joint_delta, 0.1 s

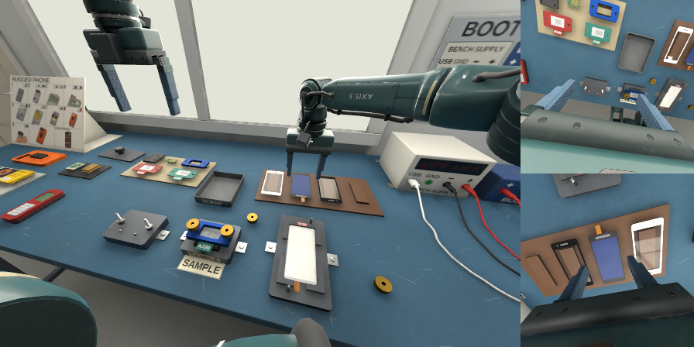R joints 115 1 -118 59 -54 83 -134, 543 -4 66, 0 -1 -100, -5 100 -1, 70. L joints -20 137 39 84 133 -101 24, 419 328 258, 0 0 -100, 0 -100 0, 110. Torso joints 251. Base. Head 13 35. Camera 115 21 347, 80 19 -57, 23 -97 0

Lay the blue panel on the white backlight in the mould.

R479488495471489493486500
